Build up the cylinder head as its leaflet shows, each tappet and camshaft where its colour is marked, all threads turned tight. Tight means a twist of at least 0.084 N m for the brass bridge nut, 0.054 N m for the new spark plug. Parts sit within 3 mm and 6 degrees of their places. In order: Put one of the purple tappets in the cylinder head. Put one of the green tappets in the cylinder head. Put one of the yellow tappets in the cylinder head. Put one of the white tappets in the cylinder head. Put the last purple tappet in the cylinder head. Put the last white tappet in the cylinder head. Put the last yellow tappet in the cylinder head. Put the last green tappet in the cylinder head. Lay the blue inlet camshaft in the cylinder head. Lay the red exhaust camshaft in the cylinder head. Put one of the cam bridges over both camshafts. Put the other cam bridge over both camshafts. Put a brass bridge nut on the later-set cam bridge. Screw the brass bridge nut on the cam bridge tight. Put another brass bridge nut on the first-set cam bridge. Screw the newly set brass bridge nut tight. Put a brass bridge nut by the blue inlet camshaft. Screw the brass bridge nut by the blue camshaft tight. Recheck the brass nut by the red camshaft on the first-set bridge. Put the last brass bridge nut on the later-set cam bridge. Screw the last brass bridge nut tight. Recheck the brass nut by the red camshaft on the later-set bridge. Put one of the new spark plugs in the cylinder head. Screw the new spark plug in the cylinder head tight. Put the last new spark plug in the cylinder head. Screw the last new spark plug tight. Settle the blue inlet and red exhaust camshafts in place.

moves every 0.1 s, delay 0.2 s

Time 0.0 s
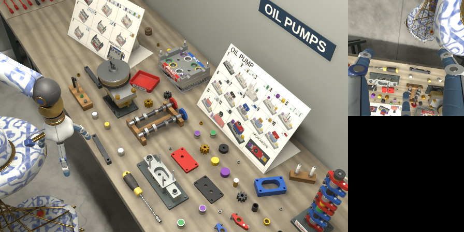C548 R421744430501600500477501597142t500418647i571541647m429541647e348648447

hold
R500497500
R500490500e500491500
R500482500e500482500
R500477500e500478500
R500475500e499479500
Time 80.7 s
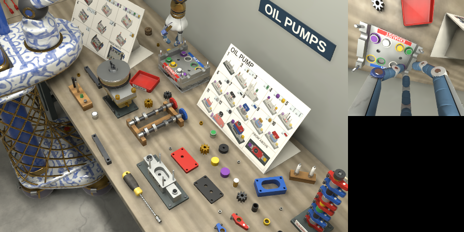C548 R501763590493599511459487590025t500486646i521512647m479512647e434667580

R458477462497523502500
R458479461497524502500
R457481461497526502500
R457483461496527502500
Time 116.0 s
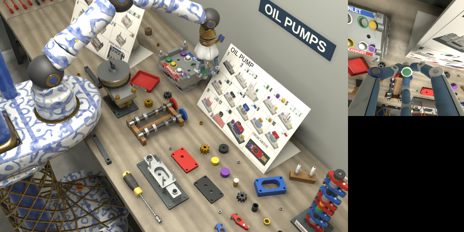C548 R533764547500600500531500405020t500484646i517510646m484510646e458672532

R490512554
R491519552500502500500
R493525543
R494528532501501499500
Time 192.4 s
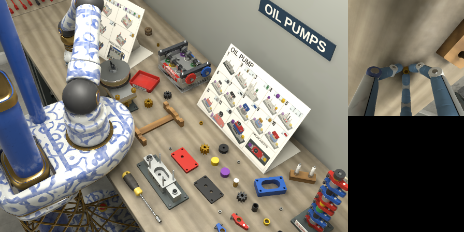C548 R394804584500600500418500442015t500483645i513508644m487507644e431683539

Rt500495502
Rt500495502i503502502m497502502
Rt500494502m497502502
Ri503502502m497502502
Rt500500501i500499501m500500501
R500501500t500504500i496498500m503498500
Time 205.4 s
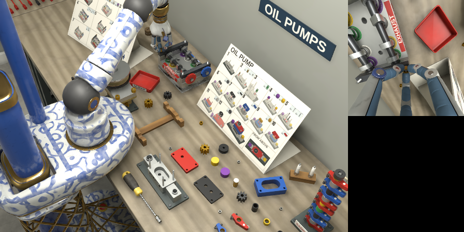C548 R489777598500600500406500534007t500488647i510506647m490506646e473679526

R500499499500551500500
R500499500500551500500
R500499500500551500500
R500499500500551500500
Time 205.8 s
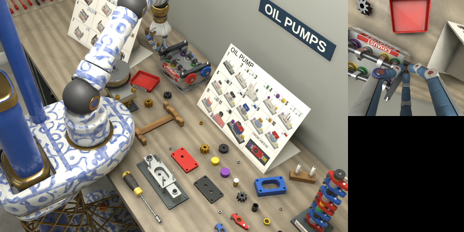C548 R489777598500600500458500591007t500488647i510506647m490506646e468678528

R500500500500551499500
R499499500500549499500
R499499500500539500500
R500499500500527500500
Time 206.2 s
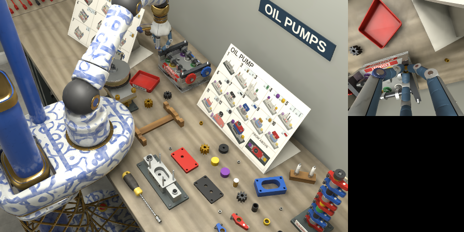C548 R489777598500600500535500594007t500488647i510506647m490506646e463677530

R500499500500513500500
R499499500500504500500t500512493i487490491m513491491
Rt500513494i486490491m514491491
Rt500514492i484489489m516490489
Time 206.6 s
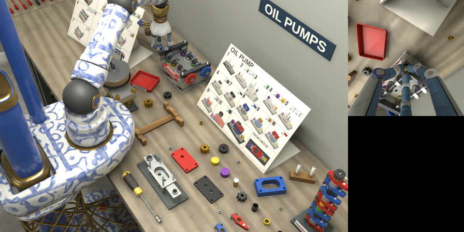C548 R489777598500600500571500571007t500488647i510506647m490506646e460677531

Rt500511495i488492493m512492493
R500499500500499500500t500504498i496497498m504497498
R500499500500496500500t500499500i501500500m499500500
R500500500500489500500t500499500i501501500m499501500
R500500499500481500500t500498500i502501500m499501500
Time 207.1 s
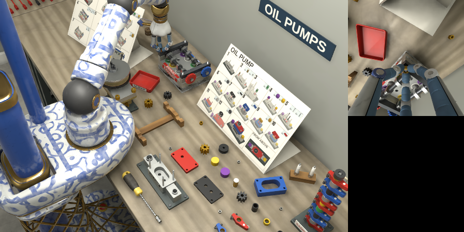C548 R489777598500600500571500570008t500487647i510506647m490506647e460677531

R500500499500467500500t500498499i502501499m499501499
R500500500500455500500t500495499i505502499m496503499
R500500500500450500500m496503499
R500500500500449500500t500498500
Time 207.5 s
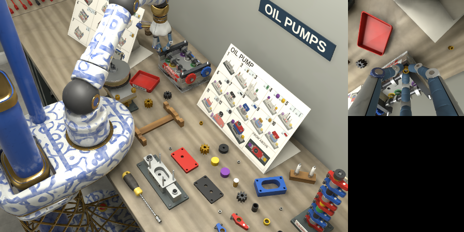C548 R489777598500600500546500589013t500485647i512508647m487507647e462677530

R500500499500449501500m499501500
R500500499500449501500
R500499500500449500500
R499499500500449500500
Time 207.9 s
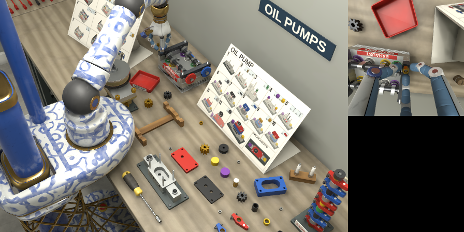C548 R489777598500600500470500595021t500481647i516509646m484509646e467678528

R500500500500449500500
R500500500500449500500
R500500500500449500500
R500500499500449500500
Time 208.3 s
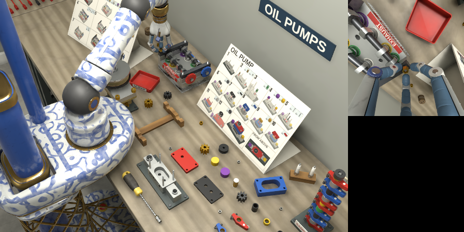C548 R489777598500600500411500546021t500482647i516509646m484509646e472679526

R500499499500449500500
R500499500500451500500
R499500500500459500500
R499500500500469500500
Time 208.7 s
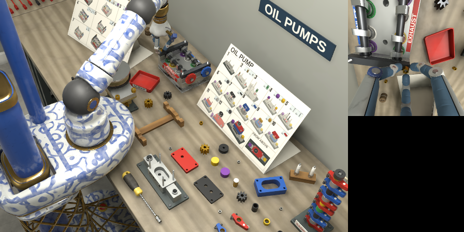C548 R489777598501600500405501470021t500482647i516509646m484509646e476681524

R500499500500481500500
R501500500500490500500
R500500500
hold
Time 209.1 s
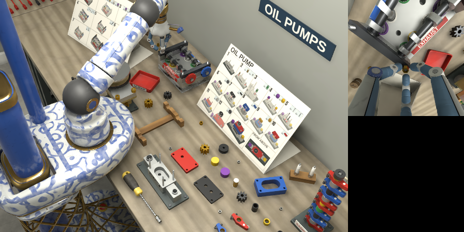C548 R488777598501600500430501428021t500482647i516509646m484509646e479682523

hold
hold
Rt500505500i496498500m503498500
R500500500500501500500
Rt500505500i496498500m503498500
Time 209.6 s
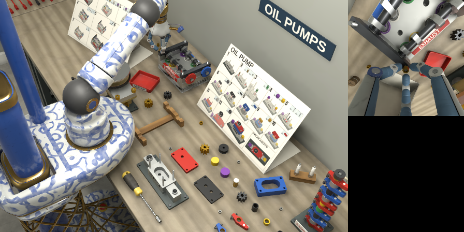C548 R488777598501600501433501426021t500482647i516509646m484509646e479682523

R500499500500501500500t500505500i496497500m504498500
R500499500500502500500t500500499i496497500
R500500500500504500500t500499499i496497500m504498500
R500500500500513500500t500499499i500500499m504498500
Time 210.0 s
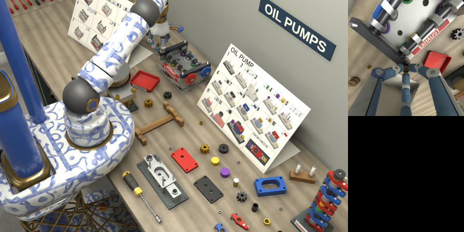C548 R488777598501600501431501427011t500487647i512507647m488507646e479682523

R500500500500524500500t500504499i496498498m502499499
R500500500500537500500t500509497i490495494m508495495
R500500500500547500500t500513494i484491490m513492490
R500500500500551500500t500513493i482490489m515490489
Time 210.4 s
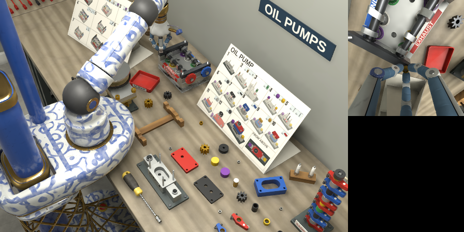C548 R488777598500600500414501449010t500486647i512506647m490507647e478682524

R500499500500551500500i483491490m514491491
R500499500500551500500
R500499499500552500500
R500499499500552499500
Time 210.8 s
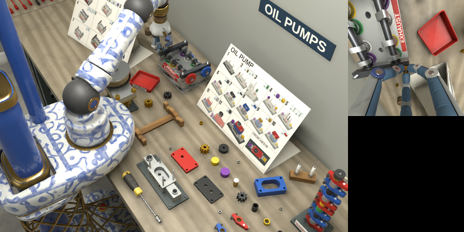C548 R489777598500600500403500524007t500488646i510506646m490506646e474680526

R500499500500551499500
R500499500500551500500
R500499500500551500500
R500499500500551500500
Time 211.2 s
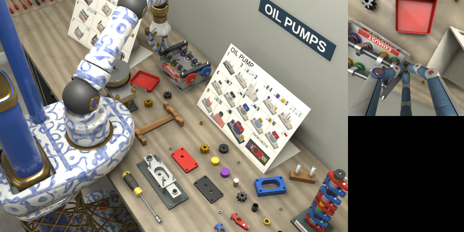C548 R489777598501600500449500586007t500488646i510506646m490506646e469678528

R500499500500552500500
R500499500500552500500
R500499500500550499500
R500499500500539499500
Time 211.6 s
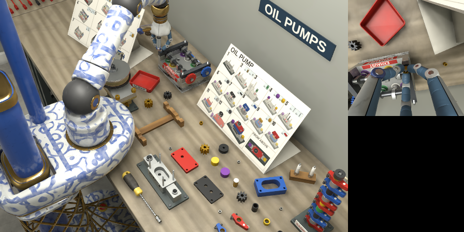C548 R489777598500600500525500597007t500488646i510506646m490506646e464677530

R500499500500526500500
R500499500500513500500m515492491
Rt500509496i490493494m511495494
hold
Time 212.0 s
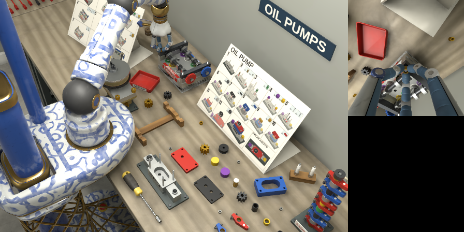C548 R489777598500600500570500571007t500488646i510506646m490506646e460677531

hold
Rt500505498i494497497m506497497
R500499500500497500500t500501500i499500500m501500500
R500499500500490500500t500499500i501501500m499500500
R500500500500481500500t500499500i501501500m499501500
R500500499500467500500t500498499i502501499m499501499
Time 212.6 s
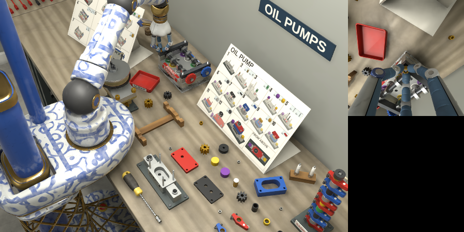C548 R489777598501600500570500572009t500487647i510506647m489506646e460677531

R500500499500454501500t500498499i503501499m498502499
R500500500500449501500t500497499m497502499
R500500500500449500500i502501500
R499499499500449500500t500499500i502501500m499501500
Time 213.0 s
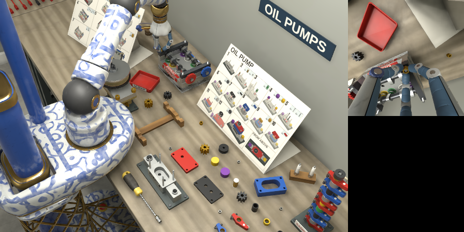C548 R489777598500600500528500596014t500484646i512508646m487507646e463677530

R499499499500450500500i502501501m499501501
R500500500500449500500t500500501
R500500500500449500500t500499501
R500500500500449500500
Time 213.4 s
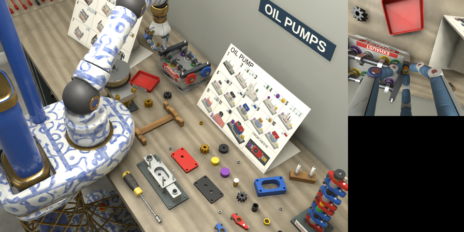C548 R488777598501600500452500588018t500483646i515509646m485509646e468677528

R500500500500449501500
R500500500500449501500
R500500499500449500500
R500499500500449500500
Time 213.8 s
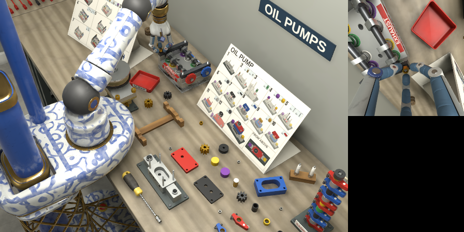C548 R488777598500600500404500528020t500482647i515509647m484510646e473679526

R500499500500451500500
R500500500500459500500
R500500500500470500500
R500500500500481500500
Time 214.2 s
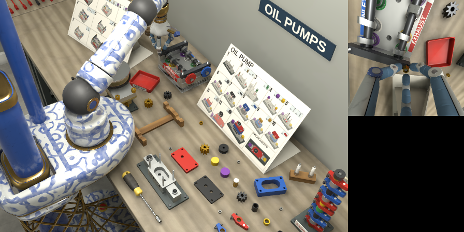C548 R488777598500600500412500453020t500482647i515509647m484510647e477681524

R500500499500490500500
R500500499500496500500
R500499500
hold
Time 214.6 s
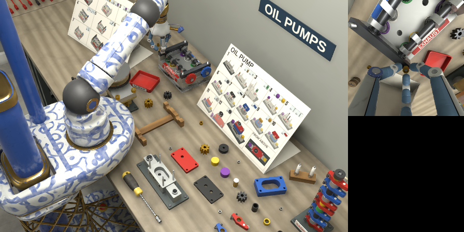C548 R488777598500600500432500427020t500482647i515509647m484510646e479682524

hold
R500500500500499500500t500503500i497498500m502498500
R500500500500498500500t500506500i495497500m504497500
R499500500500497500500
Rt500506500i495497500m504497500
